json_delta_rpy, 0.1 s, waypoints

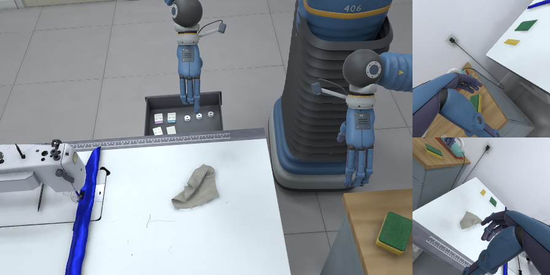R 515 -531 307, 0 0 -100, 100 0 0, 99, tips 15 -27 139, 19 111 142, 5 64 129, -11 74 133. L 764 -145 308, 0 0 -100, -100 0 0, 116, tips 15 27 139, 23 -111 142, 6 -111 142, -11 -111 137. Camera 1383 -429 1148, -64 -6 -77, -3 100 -5

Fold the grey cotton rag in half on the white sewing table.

{"right": {"position": {"x": 0.1, "y": 0.3, "z": 0.0}, "rotation": {"roll": -0.1, "pitch": 0.0, "yaw": 0.0}, "grip": 0.73, "index": {"index_x": -3.5, "index_y": 0.0, "index_z": 0.0}, "middle": {"middle_x": 1.5, "middle_y": -29.3, "middle_z": -44.5}, "ring": {"ring_x": 2.4, "ring_y": -42.4, "ring_z": -60.2}}, "left": {"position": {"x": 0.1, "y": 0.3, "z": 0.0}, "rotation": {"roll": -0.1, "pitch": -0.1, "yaw": 0.0}}}
